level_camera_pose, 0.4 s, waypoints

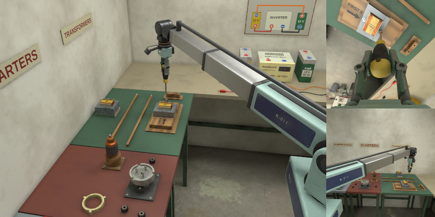R -7 618 1419, 0 100 0, -38 0 93, 33. Base. Camera 890, -2 51 86, 100 3 0
R498655605500600500462500593033 B500500500

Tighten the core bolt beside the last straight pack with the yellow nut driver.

R498654605500600500411500545000
